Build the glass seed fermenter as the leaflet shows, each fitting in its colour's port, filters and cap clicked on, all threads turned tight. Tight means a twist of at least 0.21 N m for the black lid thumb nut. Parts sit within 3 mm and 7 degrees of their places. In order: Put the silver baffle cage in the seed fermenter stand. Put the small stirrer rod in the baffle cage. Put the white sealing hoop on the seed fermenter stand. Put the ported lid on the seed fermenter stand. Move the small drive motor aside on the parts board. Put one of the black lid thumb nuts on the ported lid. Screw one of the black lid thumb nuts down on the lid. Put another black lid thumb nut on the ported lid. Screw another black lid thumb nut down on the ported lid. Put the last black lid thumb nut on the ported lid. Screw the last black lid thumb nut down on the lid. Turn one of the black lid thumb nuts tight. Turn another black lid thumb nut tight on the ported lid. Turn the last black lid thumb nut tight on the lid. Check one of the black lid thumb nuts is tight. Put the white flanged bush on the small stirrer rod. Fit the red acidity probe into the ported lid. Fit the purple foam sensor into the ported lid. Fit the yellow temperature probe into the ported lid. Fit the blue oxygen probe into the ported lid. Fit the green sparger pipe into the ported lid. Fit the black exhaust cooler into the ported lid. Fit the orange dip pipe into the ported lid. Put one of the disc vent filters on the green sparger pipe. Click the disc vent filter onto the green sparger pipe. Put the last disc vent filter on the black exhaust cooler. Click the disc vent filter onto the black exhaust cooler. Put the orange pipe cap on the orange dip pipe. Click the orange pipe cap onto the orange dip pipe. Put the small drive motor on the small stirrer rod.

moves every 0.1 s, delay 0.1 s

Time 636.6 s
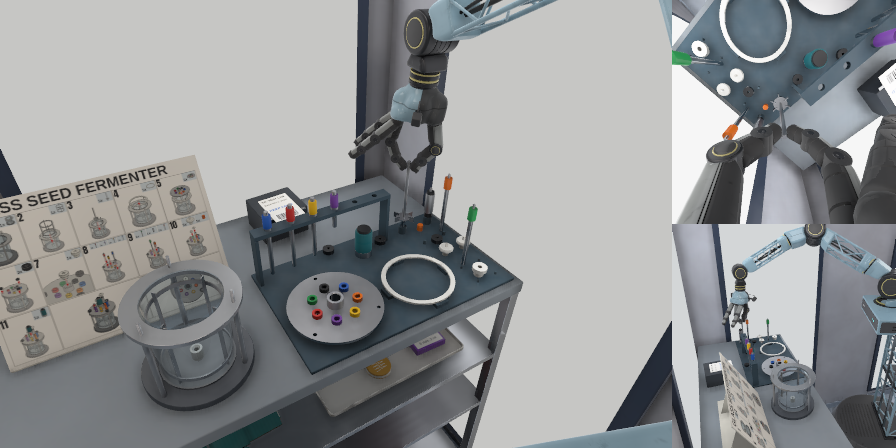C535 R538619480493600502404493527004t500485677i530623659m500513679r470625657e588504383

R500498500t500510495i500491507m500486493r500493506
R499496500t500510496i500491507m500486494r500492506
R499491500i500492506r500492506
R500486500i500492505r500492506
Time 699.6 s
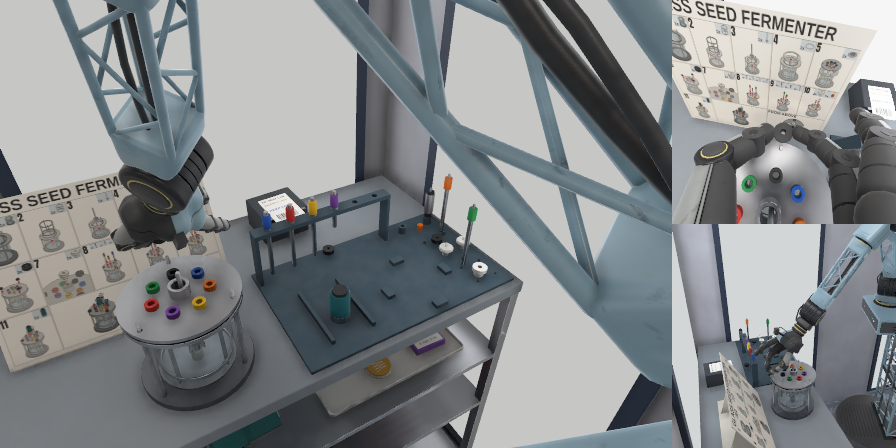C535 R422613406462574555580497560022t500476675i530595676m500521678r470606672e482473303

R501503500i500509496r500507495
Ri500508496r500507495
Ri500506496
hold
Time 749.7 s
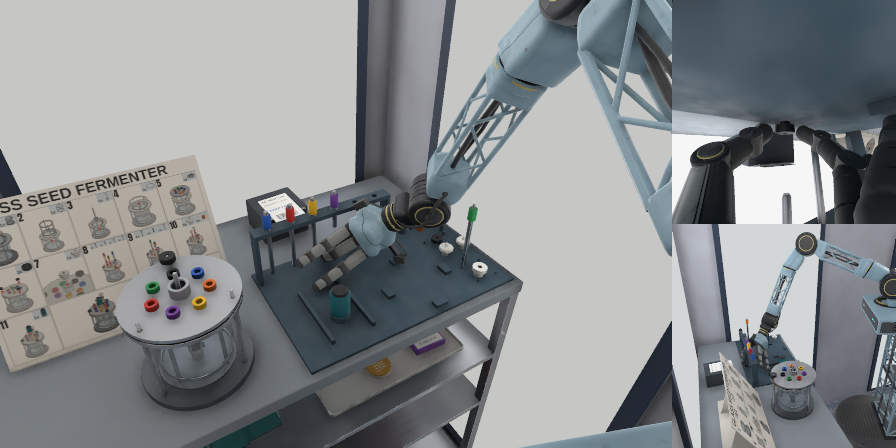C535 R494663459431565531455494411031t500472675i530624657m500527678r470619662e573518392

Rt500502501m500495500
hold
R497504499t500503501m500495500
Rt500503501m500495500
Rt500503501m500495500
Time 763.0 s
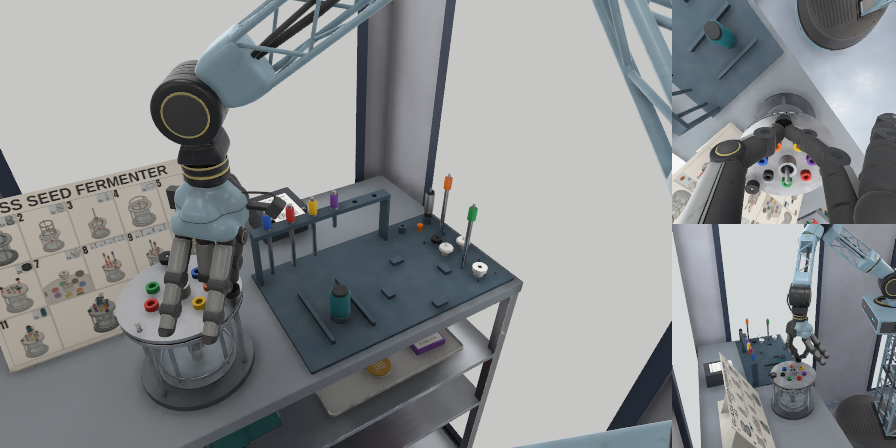C535 R455617382500600501469501405000t500490676i530620661m500510678r470622659e553488375

R501505499499550500500
R501505499499551500500e484485484
R501505499499551500500e484486484
R500505499499551500500e483486483
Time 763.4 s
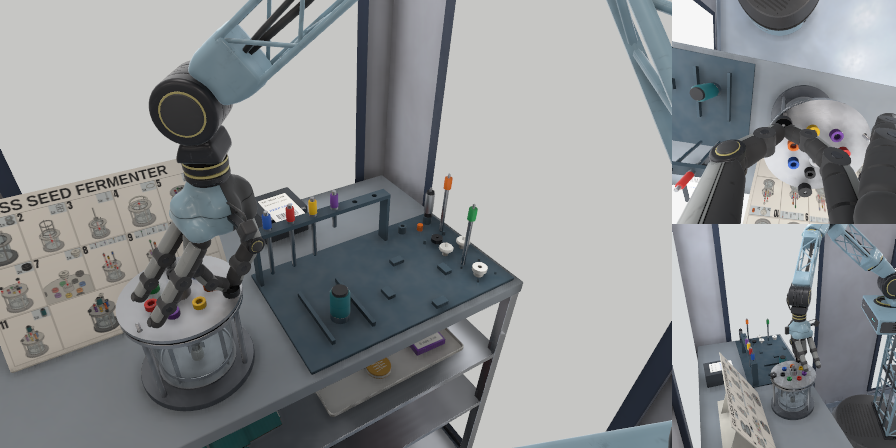C535 R455617383500600500411500455000t500490676i530620661m500510678r470622659e546479366

R500505498499552500500e482487483
R500505498500552500500e482488483
R500505498500553500500
R500505499499553500500
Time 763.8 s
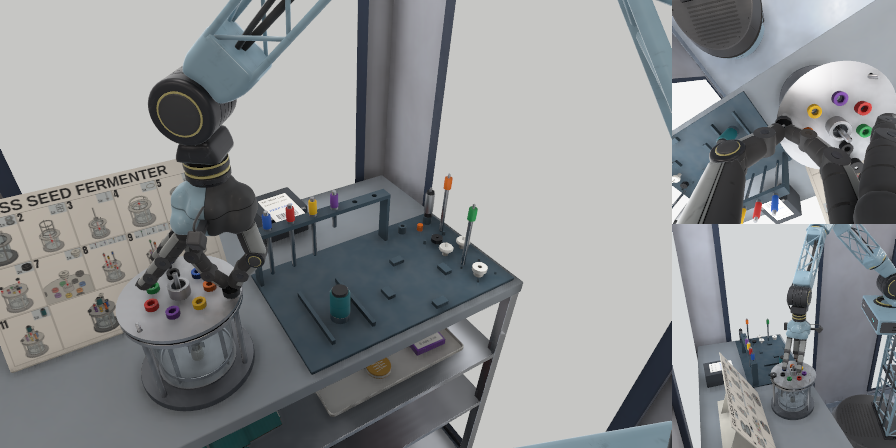C535 R455617383500600501401500516000t500490676i530620661m500510678r470622659e541475361

R499505499499554500500
R499505499500554500500
R499505499500554500500e481491482
R499505499500554500500e482493484
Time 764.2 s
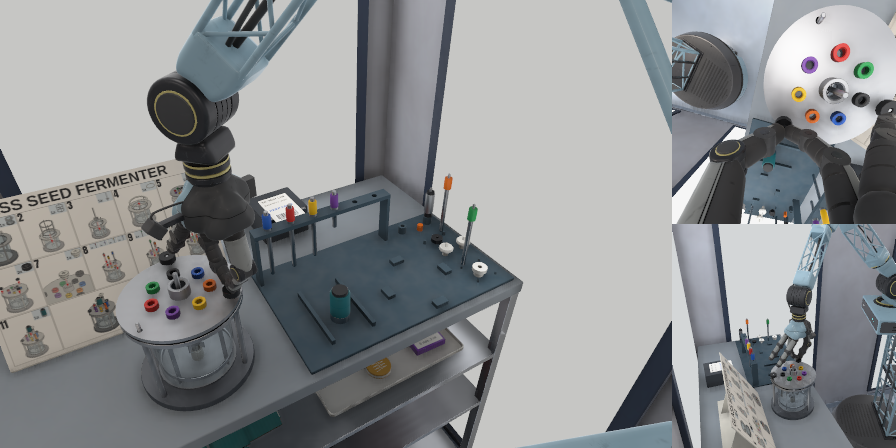C535 R455617383500600500446501584000t500490675i530620661m500509678r470622659e532469351

R499505500500554500500e482494483
R499505500501554500500e481494482
R499505500501554500500
R499505500501554500500
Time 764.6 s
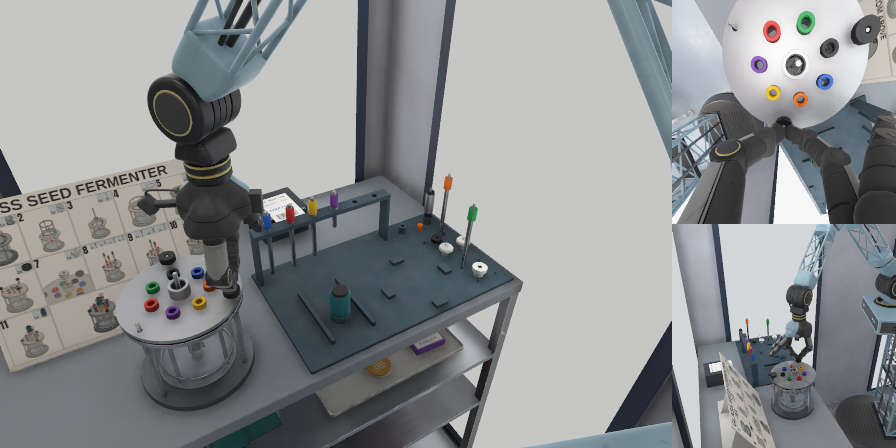C535 R455617383500600500517500598000t500490675i530620661m500509678r470622659e525466343

R499505500500554500500
R499505500500554499500
R500505501501554499500e481498484
R500505501501554499500
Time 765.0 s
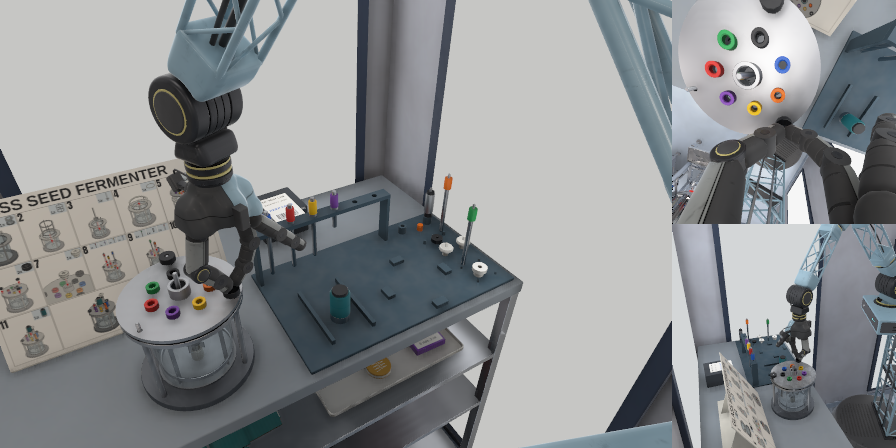C535 R455617382500600499574501568000t500490675i530620661m500510678r470622659e520464338

R500505501501554500500
R500503501500554500500
R500502501500551499500
R500502501500534499500
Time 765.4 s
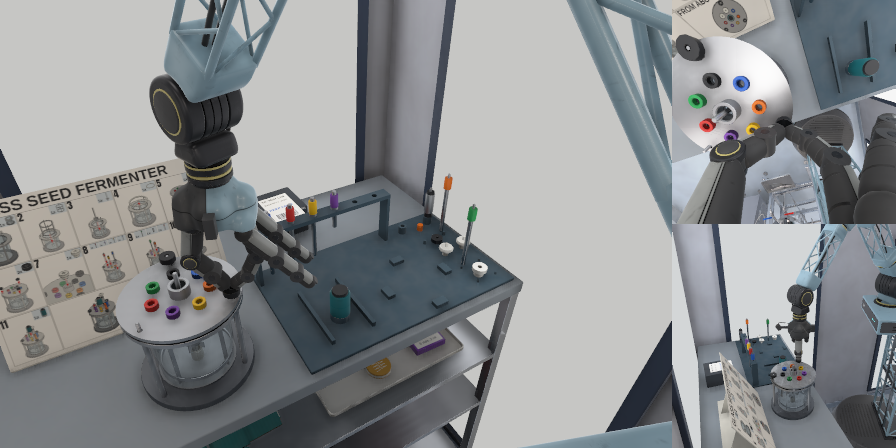C535 R455617382499600500600501500000t500490675i530620661m500510678r470622659e514463331

hold
hold
hold
R501498501500480500500
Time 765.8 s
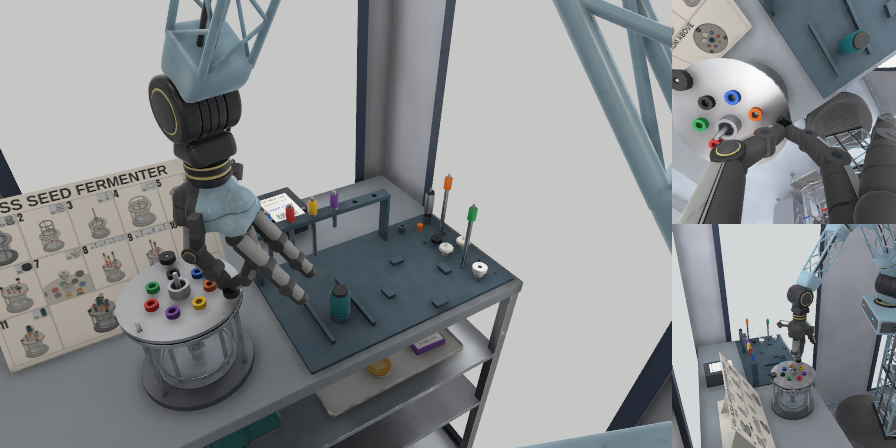C535 R455617382500600500598500480000t500490675i530620661m500510678r470622659e511463328

R501494502500459500500e516498512
R501493502500448500500e520498515
R500495501500448500500e519500516
R499499500500448501500
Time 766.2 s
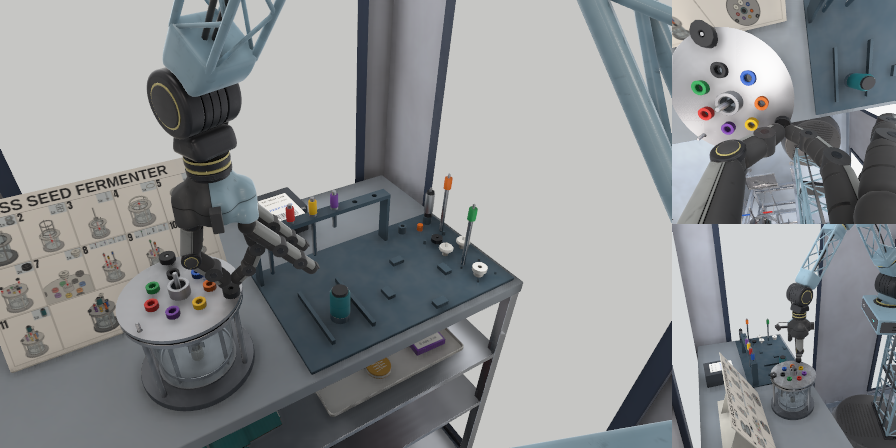C535 R455615383500600500594500534000t500490676i530620661m500510678r470622659e515462331

R499500500500448501500
R500500500500447501500
R500500500500447500500
R500500500500448500500
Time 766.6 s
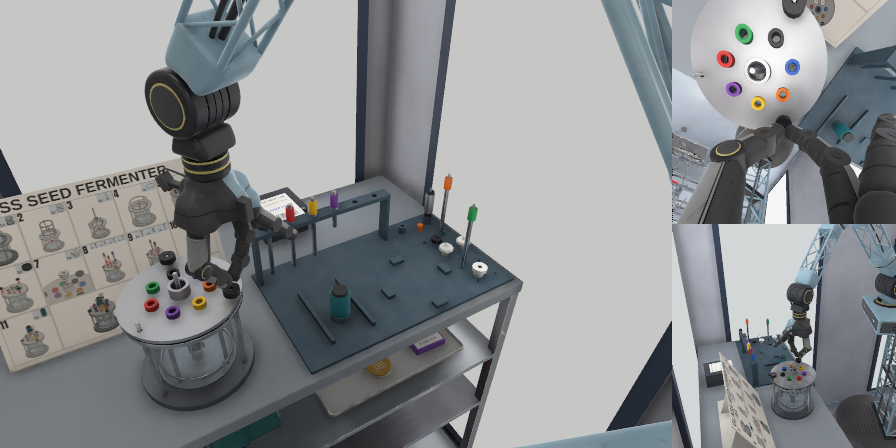C535 R455615383500600500545500589000t500490676i530620661m500510678r470622659e522463338

R500500500499448500500e518506520
R500500500499448500500
R500500501500447501500
R500500499500447501500
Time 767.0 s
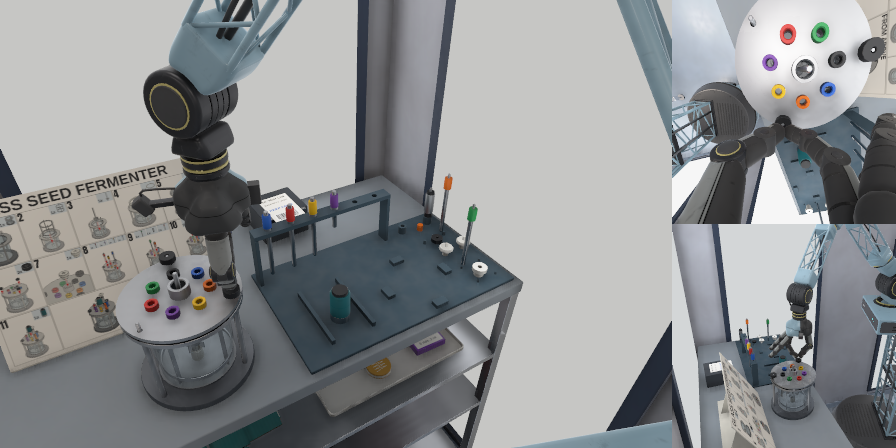C535 R455615383500600500464500593000t500490676i530620661m500510678r470622659e530466347

R500500499500448500500e519510520
R500500500500448500500
R500501500499448500500
R500500500499448500500
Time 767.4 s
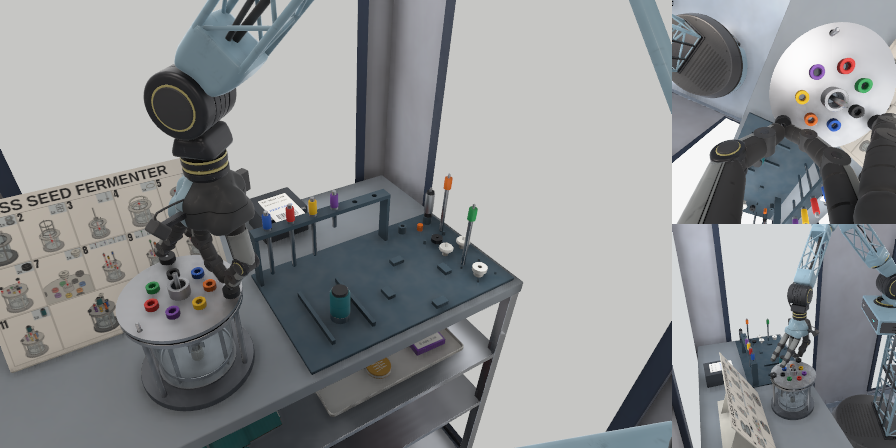C535 R455615383500600500415500552000t500490676i530620661m500510678r470622659e535469353

R500500499500449500500
R500500500500449501500
R501500499500449501500e519516521
R501500500500450500500
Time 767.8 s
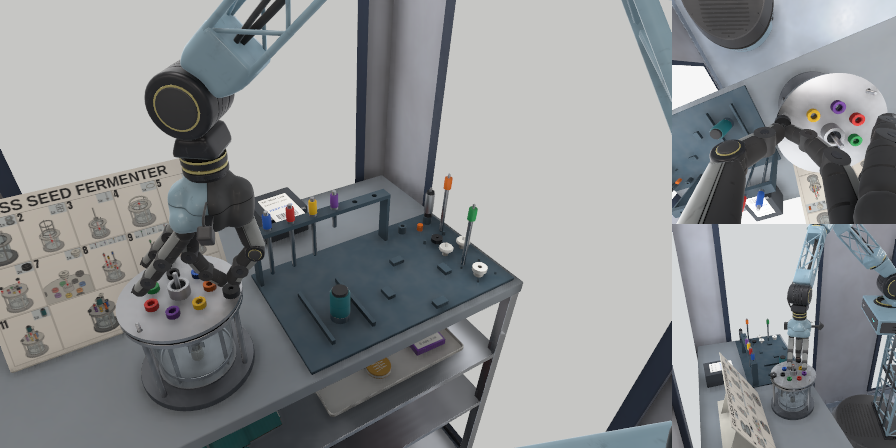C535 R455615382500600500402500482000t500490676i530620661m500510678r470622659e542474360

R501500500500450500500
R499500499500451500500
R500500500500451500500e516519519
R501500500500452500500
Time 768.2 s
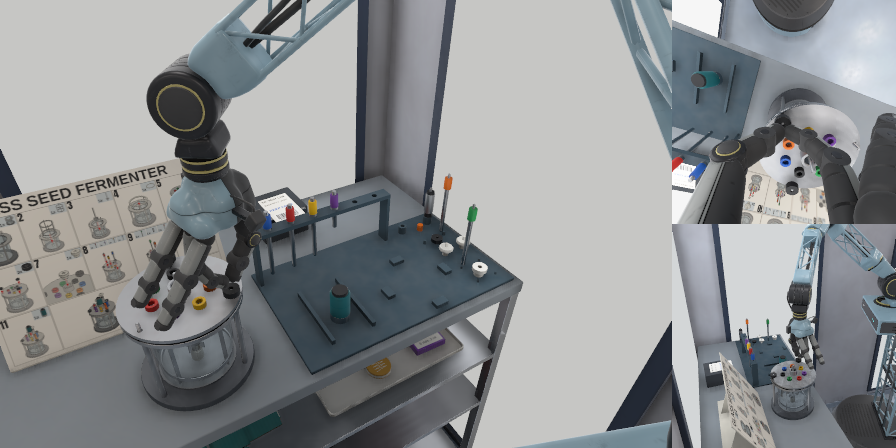C535 R455615382500600500444500417000t500490676i530620661m500510678r470622659e550483370

R501500500500452501500
R500501499500452501500e514521517
R500503499500451500500
R500506501500451500500
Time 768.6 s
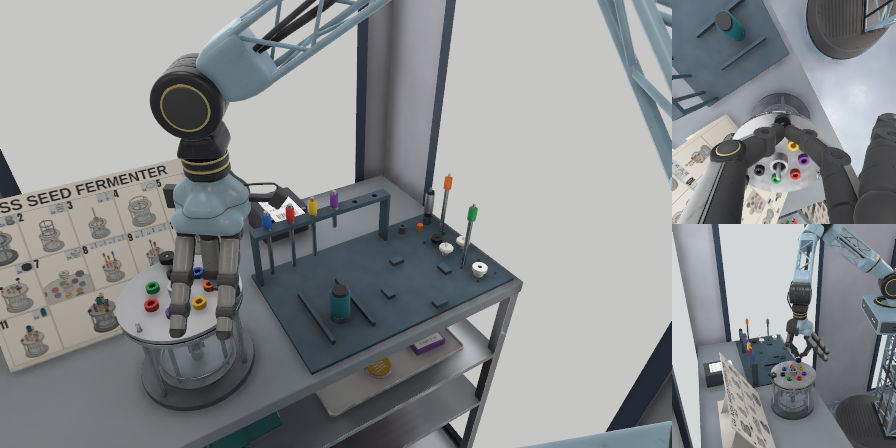C535 R455615382500600500500500400000t500490676i530620661m500510678r470622659e555488375

R500506500500469500500
R500506500500504500500e498503502
R500505500500534500500e491490493
R500504500500547500500e488483488
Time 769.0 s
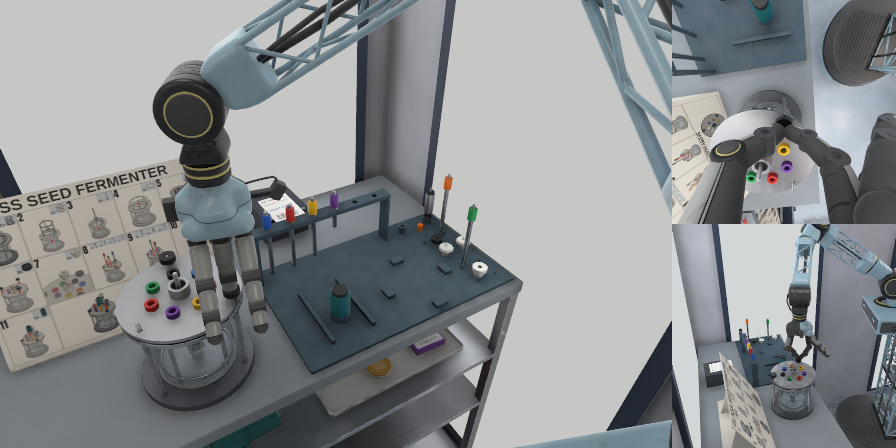C535 R455617382500600500524500403000t500490676i530620661m500510678r470622659e557494380

R501504499500549499500e486482486
R501504499499550499500
R501504499499550500500
R501505499499550500500
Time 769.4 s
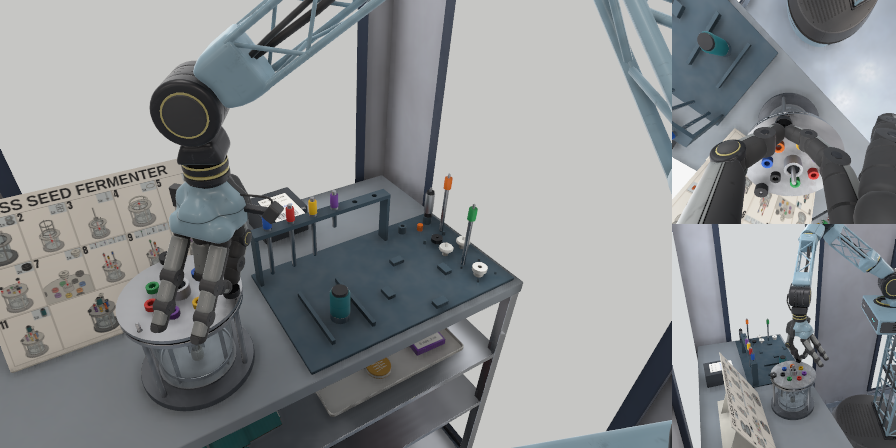C535 R455617383500600500450500414000t500490676i530620661m500510678r470622659e550485372

R501505499499550500500e484485484
R500505499499551499500e484486484
R500505499499551500500e483486484
R500505499500552500500e482486483
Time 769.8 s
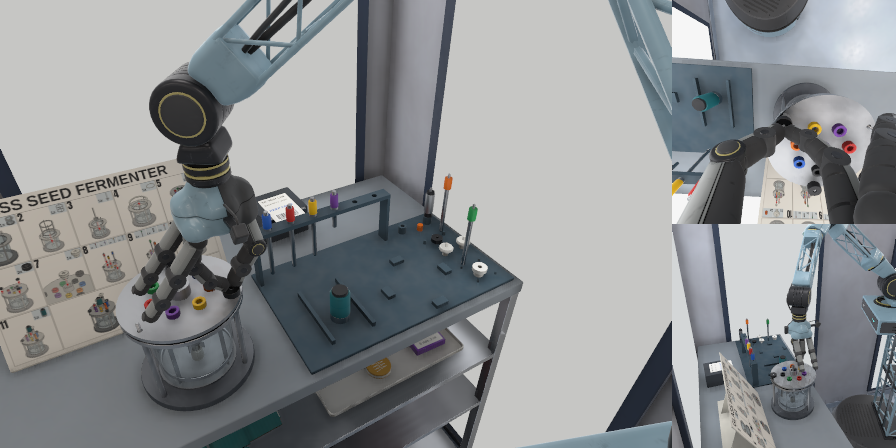C535 R455617383500600500409500458000t500490676i530620661m500510678r470622659e546480367

R500505499500552500500
R500505498499552500500
R500505499499553500500
R499505499500554500500
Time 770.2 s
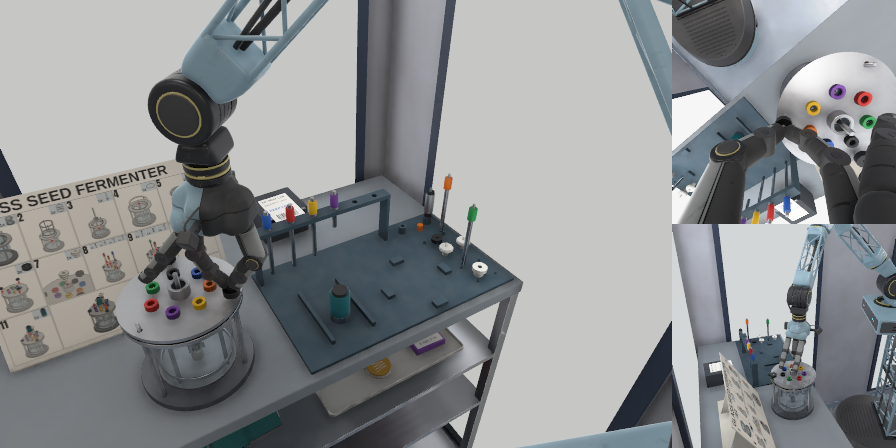C535 R455617383500600500404500529000t500490676i530620661m500510678r470622659e539474359

R499505499500554500500e481491483
R499505499500553500500e483492484
R500505500500553500500e482493484
R500505499500554500500e481493482
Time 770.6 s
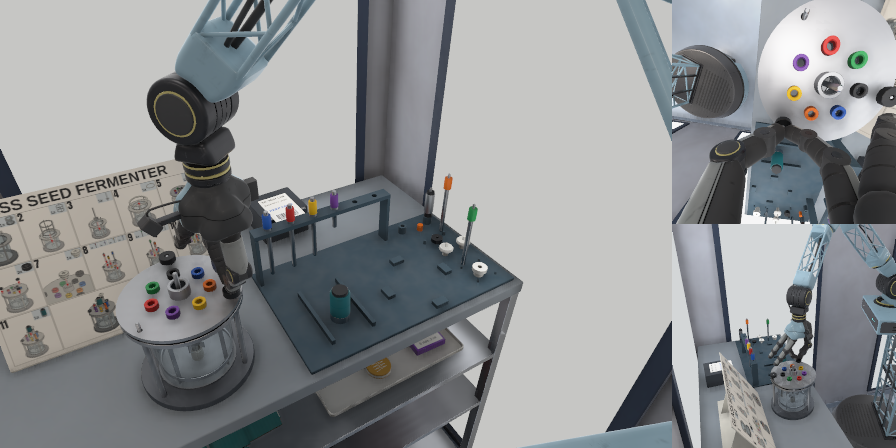C535 R455617383500600500457501590000t500490676i530620661m500509678r470622659e530468350

R500505499501554500500e481493482
R500505500501554500500
R500505500500554500500
R500505500500554500500
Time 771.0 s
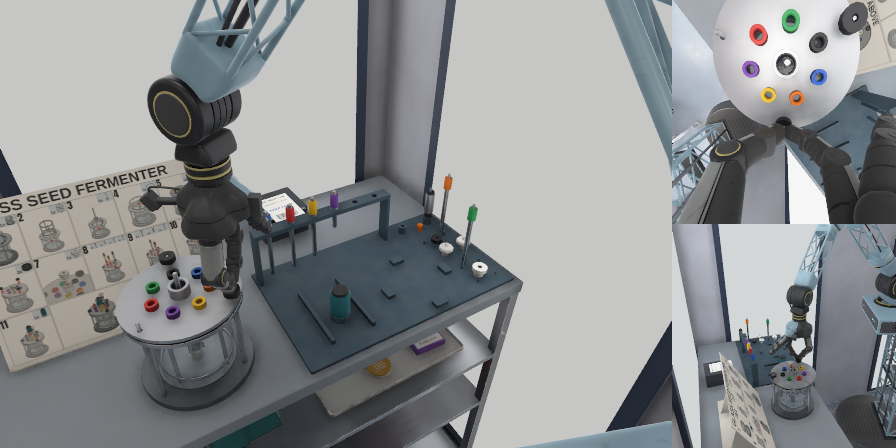C535 R455617383500600500530500595000t500490675i530620661m500510678r470622659e524465342

R500505500500554499500
R500505500501554499500
R500505500501554499500e481499484
R500505500500554499500
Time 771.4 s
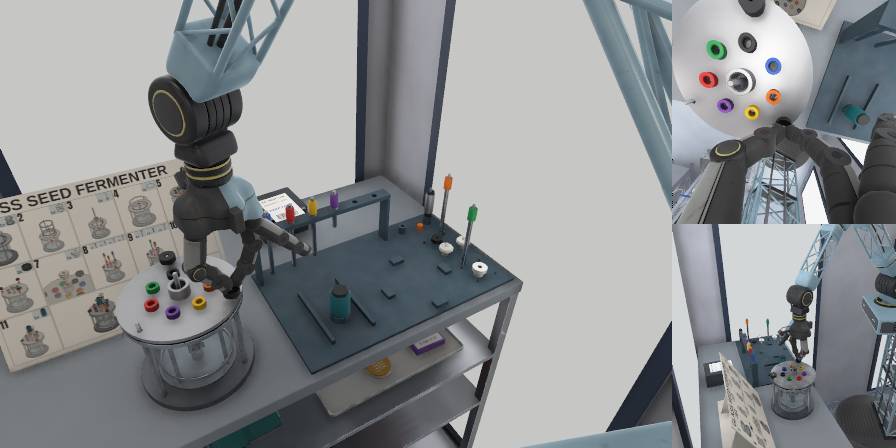C535 R455617382500600500582500557000t500490675i530620661m500510678r470622659e518464336

R500504500500554500500
R500502500500553499500
R500502500501539499500
R500502501500519499500
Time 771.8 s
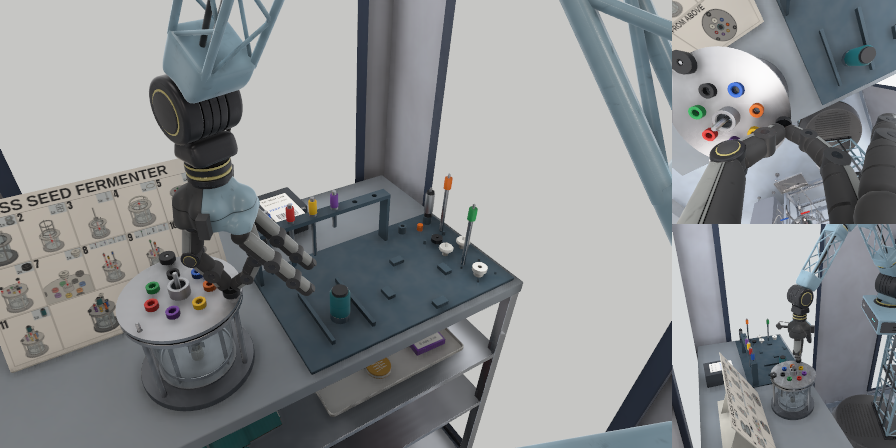C535 R455617382500600500599500488000t500490676i530620661m500510678r470622659e512463329

R501502501500505500500
hold
hold
R500499501500486500500
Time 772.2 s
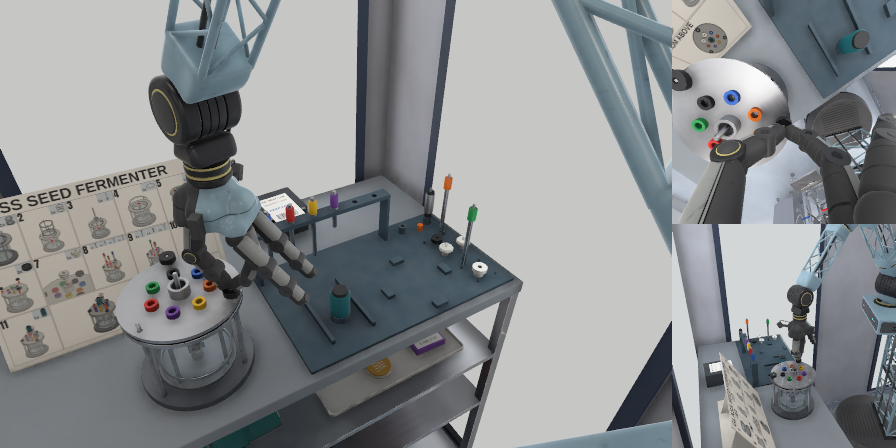C535 R455617382500600500598500480000t500490676i530620661m500510678r470622659e510463328

R500496502500465500500
R500493502500451500500
R501494501500448500500e520499516
R500497500500448501500
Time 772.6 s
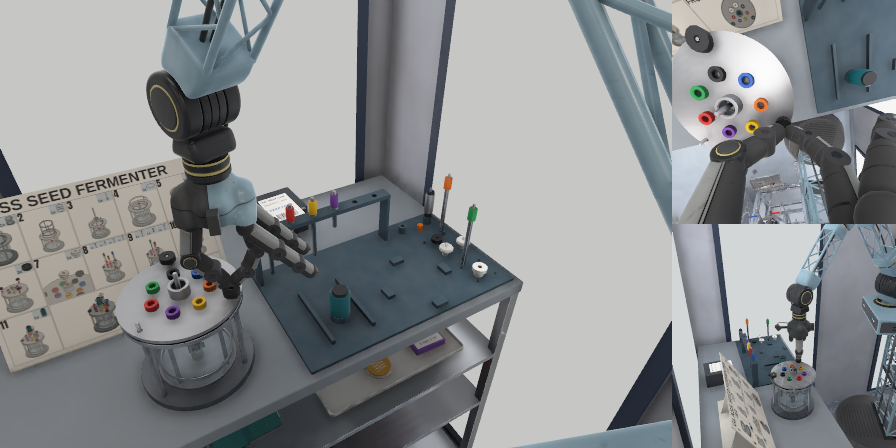C535 R455615383500600500596500529000t500490676i530620661m500510678r470622659e514463330

R500500500500448501500
R500500500500447501500
R500500499500447500500
R500500500500448500500
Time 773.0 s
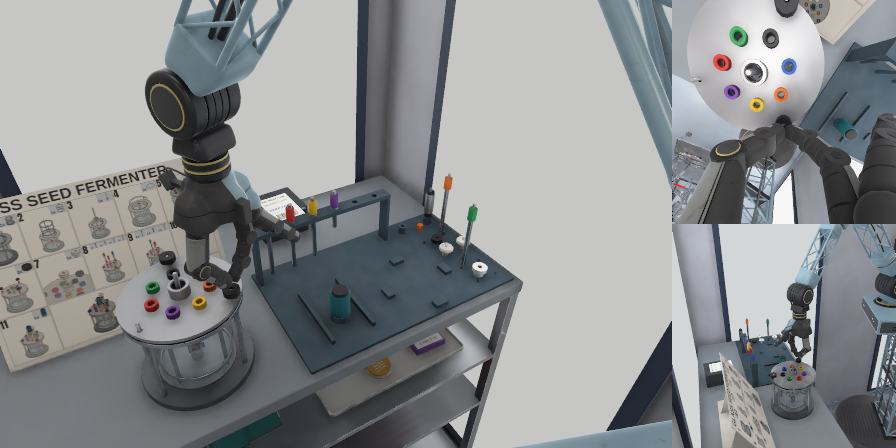C535 R455615383500600500550500586000t500490676i530620661m500510678r470622659e521463337

R499501501499448500500e518507520
R499500500499448500500
R500500500499447501500
R500500499500447501500
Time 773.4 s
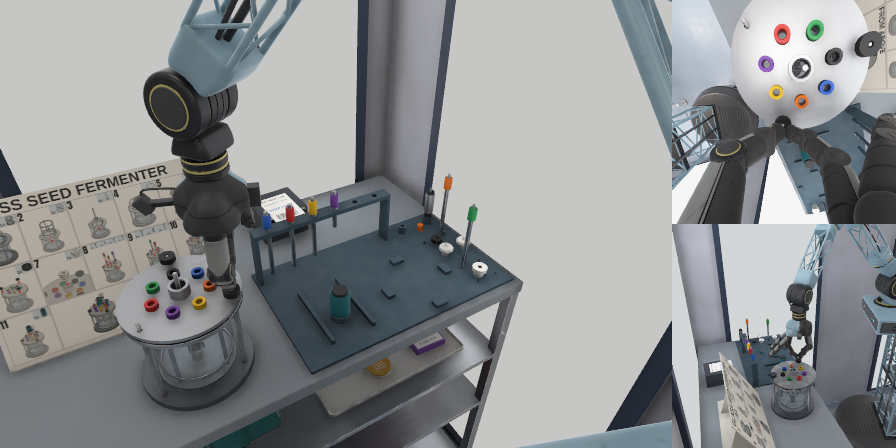C535 R455615383500600500469500595000t500490676i530620661m500510678r470622659e529466346

R501500499500448500500e518509520
R500500500500448500500
R500500500500448500500
R500500500499448501500
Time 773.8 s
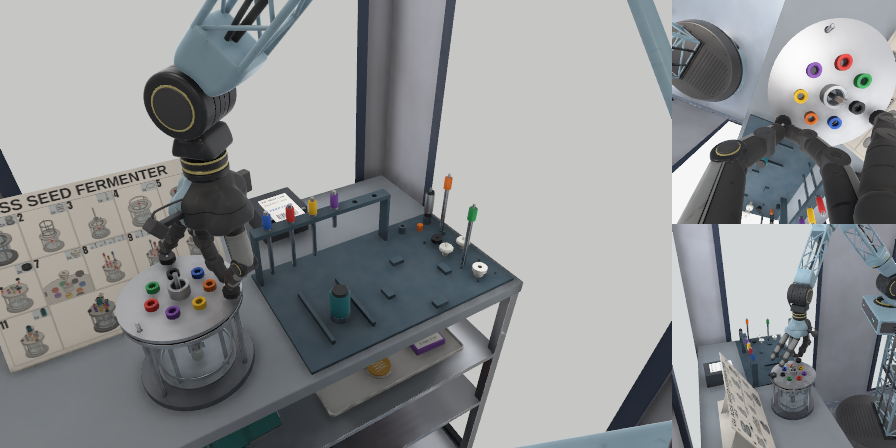C535 R455615383500600500418500557000t500490676i530620661m500510678r470622659e535469352

R500500499499448501500
R501500500500449500500e518515521
R500500499500450500500
R500500499500450500500
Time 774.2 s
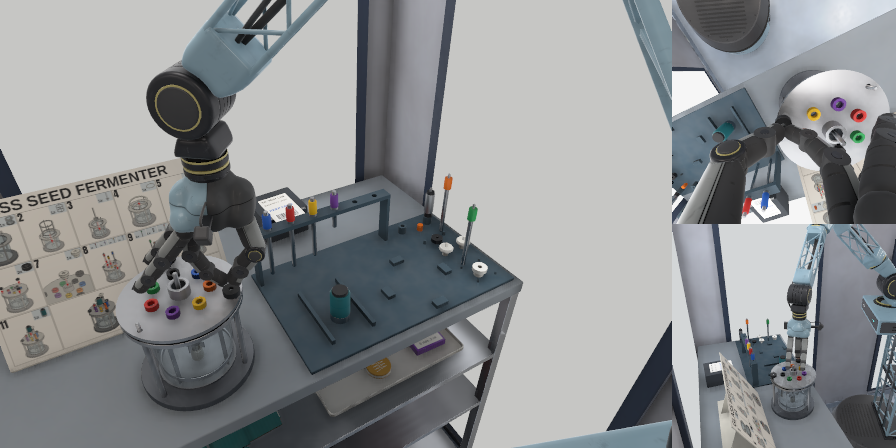C535 R455615382500600500402500479000t500490676i530620661m500510678r470622659e543475362

R500501500500450501500
R500500500500450501500
R500500499500451500500e516519519
R500500499500451500500
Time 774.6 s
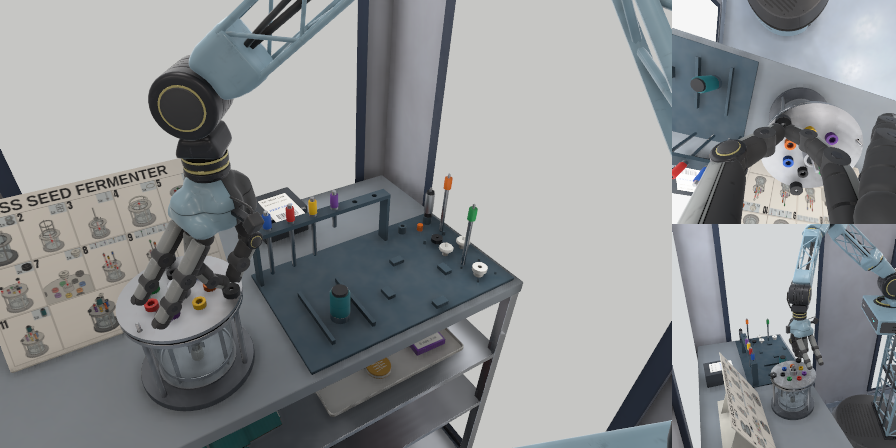C535 R455615382500600500440500420000t500490676i530620661m500510678r470622659e550482370

R501500500500452500500
R501500500500452500500
R500502500500452500500e513522518
R500505500500452501500
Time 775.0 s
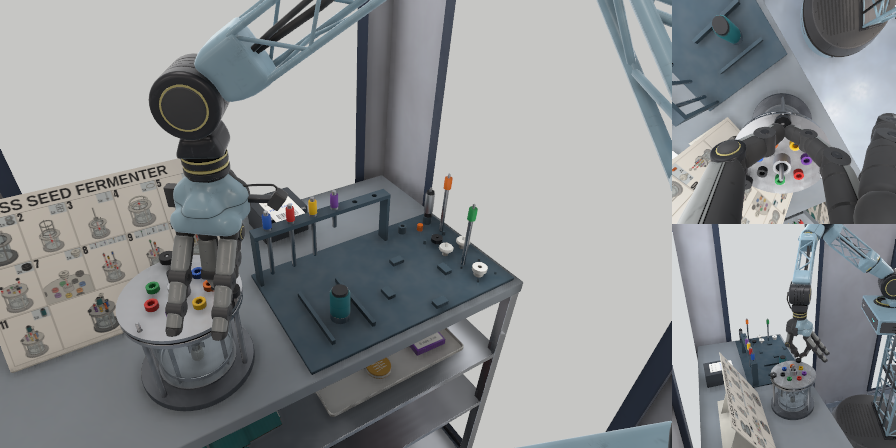C535 R455615382500600500495500400000t500490676i530620661m500510678r470622659e554488375

R501507501500460501500
R501506500500492500500
R499505499500526500500e492492494
R499504499500545499500e487485489
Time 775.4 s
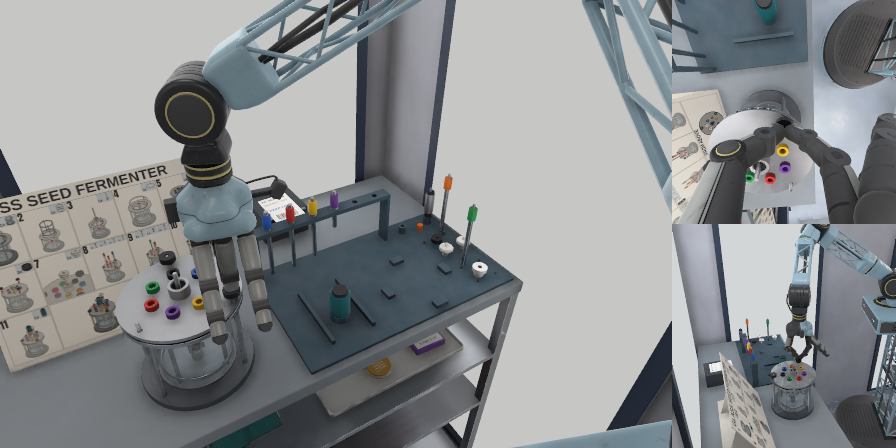C535 R455617382500600500528500404000t500490676i530620661m500510678r470622659e557495380

R500505499500549499500e486483487
R501505500500550499500e485482485
R501505499499550500500e486482485
R501505499499550500500e486483485
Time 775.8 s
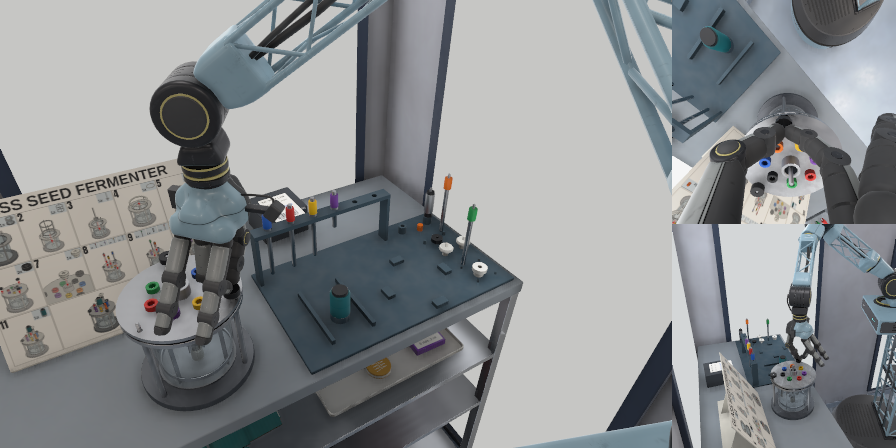C535 R455617382500600501462501408000t500490676i530620661m500510678r470622659e552487374

R501505499499550500500e485484484
R500505499499551500500e484485483
R500505499499551500500e483486483
R500505499499551500500e482486484
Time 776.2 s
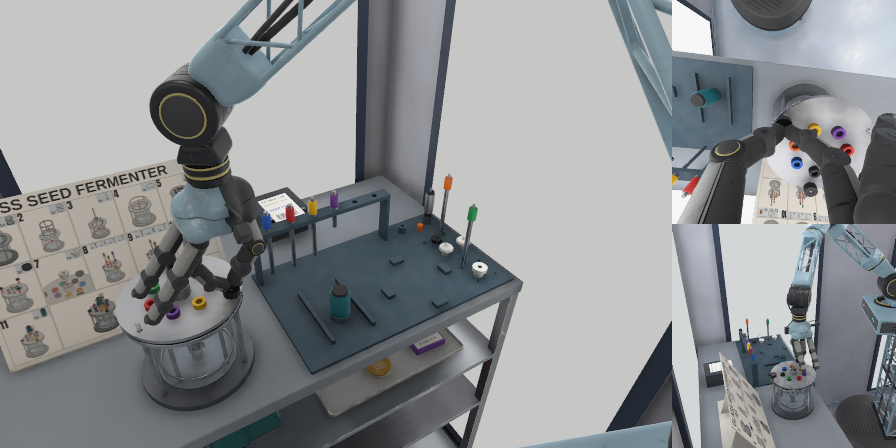C535 R455617383500600500411500454000t500490676i530620661m500510678r470622659e546480367

R500505498500551500500e482487483
R500505498500552500500
R500505499499553500500
R499505499499554500500
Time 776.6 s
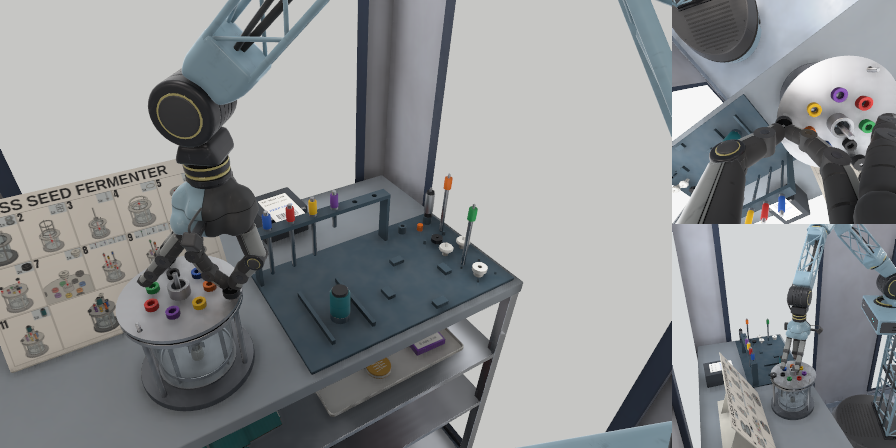C535 R455617383500600500403500523000t500490675i530620661m500510678r470622659e539474359

R499505499500554500500
R499505499500554500500e481491483
R499505499500553500500e483493484
R499505500500553500500e482493484
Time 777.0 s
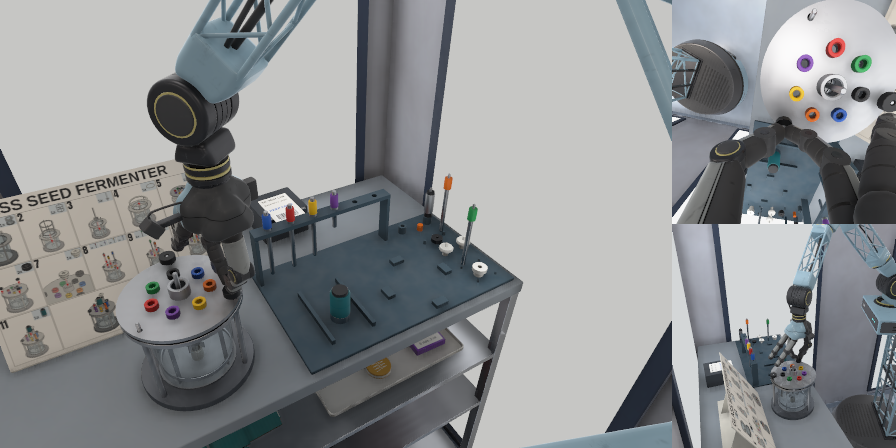C535 R455617383500600499452501588000t500490676i530620661m500509678r470622659e531468350

R499505500501554500500e481494482
R499505500501554500500
R499505500501554500500
R499505500500554500500
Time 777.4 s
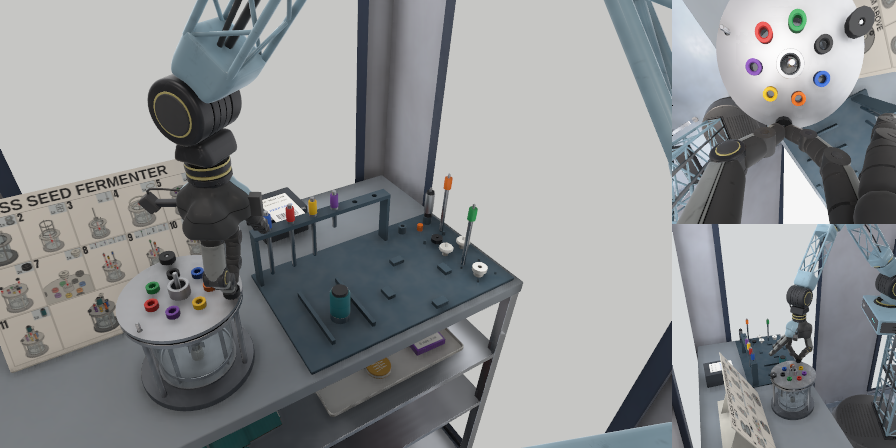C535 R455617383500600500516500599000t500490675i530620661m500509678r470622659e526466344

R499505500500554500500
R500505501501553499500
R500505501501553499500e480499484
R500505501501554499500e481499486
